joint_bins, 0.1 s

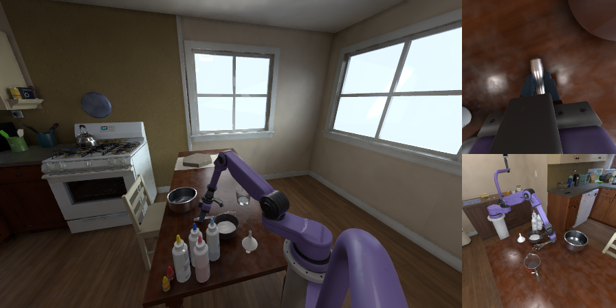R joints 2 18 67 86 46 27 -99, 580 -92 21, 22 27 -94, 63 -78 -7, 23. Camera 29 460 709, 49 -80 -33, -85 -52 0

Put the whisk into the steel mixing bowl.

128 128 122 131 124 130 132 1
